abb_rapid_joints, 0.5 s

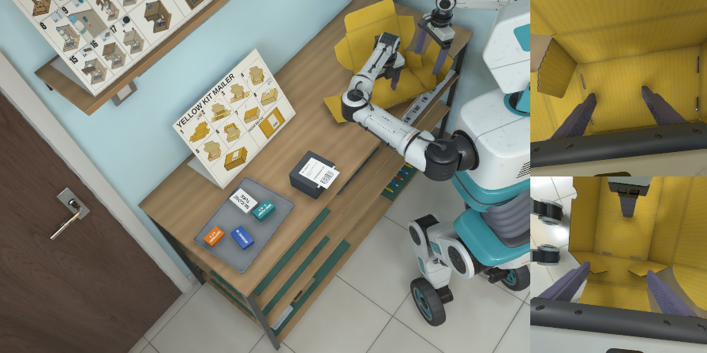R joints 104 13 -107 63 114 -79 -45, 564 -51 91, 0 14 -99, 100 2 0, 113. L joints 87 24 -91 75 84 -85 52, 566 131 16, 9 0 -100, 1 -100 0, 91. Torso joints 254. Base. Camera -531 778 1400, 56 -6 -83, -34 -93 -15
T_ROB_R: MoveAbsJ [104.1,12.9,-106.8,62.7,114.1,-79.2,-44.9], vmax, fine, tool0;
T_ROB_R: g_MoveTo 112.7;
T_ROB_L: MoveAbsJ [87.3,24.4,-90.6,75.3,84.0,-84.5,51.8], vmax, fine, tool0;
T_ROB_L: g_MoveTo 91.4;
Set_torso [253.6];
Set_base [0.0,0.0,0.0];

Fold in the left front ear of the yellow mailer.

T_ROB_R: MoveAbsJ [103.2,11.4,-106.8,61.3,113.9,-78.9,-44.8], vmax, fine, tool0;
T_ROB_R: g_MoveTo 84.2;
T_ROB_L: MoveAbsJ [86.4,24.1,-91.2,74.8,83.6,-83.7,51.7], vmax, fine, tool0;
T_ROB_L: g_MoveTo 91.6;
Set_torso [252.6];
